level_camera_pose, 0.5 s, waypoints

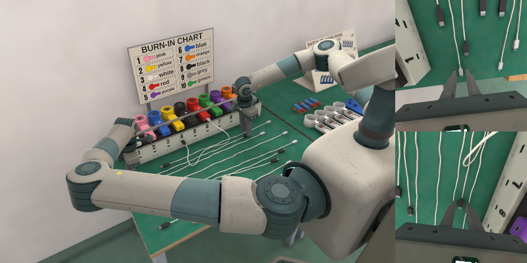R 195 822 1022, 10 99 6, -52 0 85, 31. L -314 822 735, -10 99 -6, 49 0 -87, 26. Base. Camera 1657, -3 62 78, 100 5 0
R549705506510599506448500585031 L421706434490599494549500413026 B500500500

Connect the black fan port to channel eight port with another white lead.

R549711506510599506451500587028 L421710434489599494549500413023 B501500500
